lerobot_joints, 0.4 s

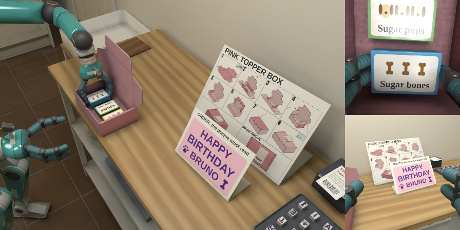R joints 24 34 7 121 45 -41 89, 572 -242 245, 91 41 0, 41 -91 -2, 100, tips 0 -59 146, 12 58 147, -12 58 147. L joints 70 51 -54 94 75 -83 94, 528 157 39, 14 -16 -98, -75 -66 0, 79, tips 0 52 146, 12 -44 146, -12 -44 147. Torso joints 473. Base. Camera 941 -819 912, -8 72 -69, 99 11 0
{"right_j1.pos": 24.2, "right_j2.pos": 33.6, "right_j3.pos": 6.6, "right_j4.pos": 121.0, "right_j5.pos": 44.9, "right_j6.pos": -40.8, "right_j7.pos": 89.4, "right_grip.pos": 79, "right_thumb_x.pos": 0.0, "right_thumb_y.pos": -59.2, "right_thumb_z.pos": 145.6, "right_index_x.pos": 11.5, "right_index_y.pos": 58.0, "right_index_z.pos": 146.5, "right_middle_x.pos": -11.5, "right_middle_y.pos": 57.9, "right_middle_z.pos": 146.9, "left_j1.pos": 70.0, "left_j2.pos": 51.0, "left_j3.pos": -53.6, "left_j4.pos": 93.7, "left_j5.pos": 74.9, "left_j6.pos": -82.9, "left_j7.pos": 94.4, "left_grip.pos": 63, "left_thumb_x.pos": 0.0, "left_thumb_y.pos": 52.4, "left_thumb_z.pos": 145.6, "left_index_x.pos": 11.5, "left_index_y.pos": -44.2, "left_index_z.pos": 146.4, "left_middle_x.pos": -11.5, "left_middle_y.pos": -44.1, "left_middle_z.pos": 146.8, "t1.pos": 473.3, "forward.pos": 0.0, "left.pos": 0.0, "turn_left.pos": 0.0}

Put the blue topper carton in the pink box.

{"right_j1.pos": 24.2, "right_j2.pos": 33.6, "right_j3.pos": 6.6, "right_j4.pos": 121.0, "right_j5.pos": 44.9, "right_j6.pos": -40.7, "right_j7.pos": 89.4, "right_grip.pos": 80, "right_thumb_x.pos": 0.0, "right_thumb_y.pos": -59.8, "right_thumb_z.pos": 145.5, "right_index_x.pos": 11.5, "right_index_y.pos": 57.4, "right_index_z.pos": 146.3, "right_middle_x.pos": -11.5, "right_middle_y.pos": 58.2, "right_middle_z.pos": 146.9, "left_j1.pos": 68.6, "left_j2.pos": 50.4, "left_j3.pos": -54.2, "left_j4.pos": 93.2, "left_j5.pos": 73.5, "left_j6.pos": -81.4, "left_j7.pos": 94.0, "left_grip.pos": 51, "left_thumb_x.pos": 0.0, "left_thumb_y.pos": 41.1, "left_thumb_z.pos": 145.7, "left_index_x.pos": 11.5, "left_index_y.pos": -35.7, "left_index_z.pos": 145.8, "left_middle_x.pos": -11.5, "left_middle_y.pos": -35.8, "left_middle_z.pos": 146.6, "t1.pos": 473.3, "forward.pos": 0.0, "left.pos": -0.1, "turn_left.pos": 0.0}
